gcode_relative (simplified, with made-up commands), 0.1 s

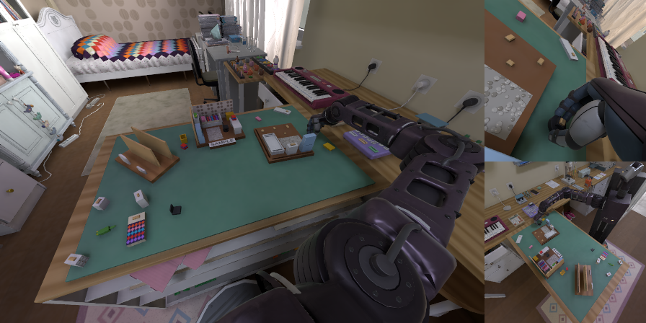R 376 -651 34, 3 -1 -100, 84 -54 3, 19, tips 13 18 105, 20 50 105, 5 50 106, -8 33 50, -18 33 45. Base. Head -38 46. Camera 113 -74 462, 55 -41 -73, -62 -79 -2

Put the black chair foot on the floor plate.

G91 G1 X0.0 Y0.0 Z0.0 A0.0 B0.0 C0.0 S4.0
